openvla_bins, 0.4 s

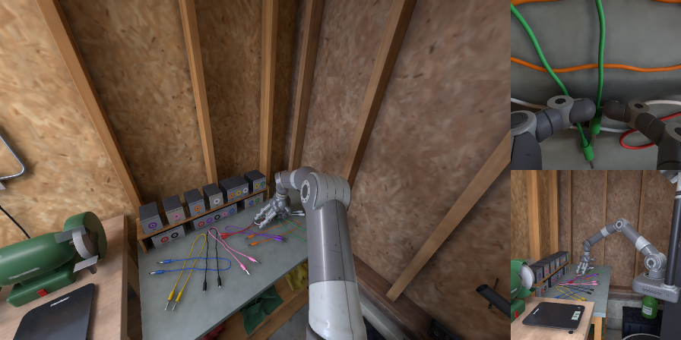R 129 280 984, -4 84 55, -93 17 -33, 8, tips 0 -13 158, 30 124 157, 0 18 160, -30 125 157. Base. Camera 737, 0 -87 -49

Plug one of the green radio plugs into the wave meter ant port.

128 128 128 128 128 128 1 128 135 122 128 123 133 128 111 119 128 122 133 128 128 128
